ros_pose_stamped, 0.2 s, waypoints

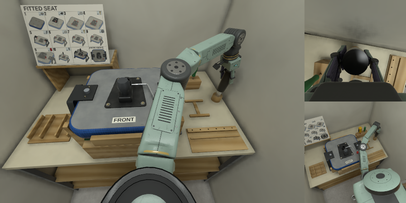R 791 -480 897, 6 -36 -93, -99 -17 0, 48. Base. Head -4 47. Camera 235 -6 1329, 68 -5 -73, -7 -100 0
pose: {position: {x: 0.7915, y: -0.4803, z: 0.8973}, orientation: {x: 0.750, y: -0.634, z: 0.141, w: 0.120}}
gripper: {position: 0.0483}
base: {forward: 0.0000, left: 0.0000, turn_left: 0.000}
head: {pan: -0.069, tilt: 0.820}

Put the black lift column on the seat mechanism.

pose: {position: {x: 0.7915, y: -0.4803, z: 0.9083}, orientation: {x: 0.751, y: -0.634, z: 0.141, w: 0.120}}
gripper: {position: 0.0389}
